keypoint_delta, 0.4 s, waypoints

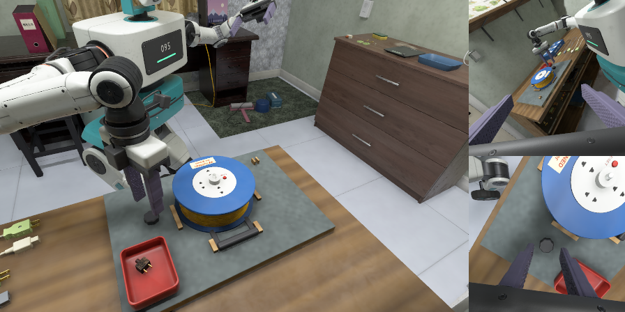R -161 416 360, 1 100 0, 80 -1 -60, 49. L 61 214 1026, -27 26 -93, -83 42 36, 128. Base. Camera 1282, 3 62 78, 100 -4 0

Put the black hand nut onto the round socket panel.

R501550499495499499497500502 L500500500
